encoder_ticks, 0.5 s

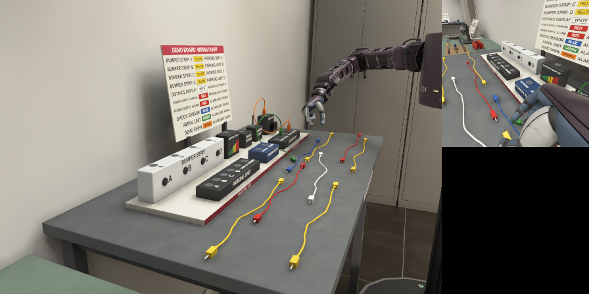R joints 77 80 -98 123 87 -25 41, 413 -178 132, -13 61 -78, 98 18 -2, 16, tips 13 19 104, 13 59 105, 5 37 62, -8 33 55, -18 33 50. Torso joints 676. Base. Camera 839 1106 396, -6 -96 -26, -100 6 -1
2923,2959,935,3445,3033,1769,2514,16,13,19,104,13,59,105,5,37,62,-8,33,55,-18,33,50,676,0,0,2048

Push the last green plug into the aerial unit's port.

2921,2965,935,3443,3051,1772,2494,16,13,19,104,13,59,105,5,36,62,-8,33,55,-18,33,50,676,26,45,2048
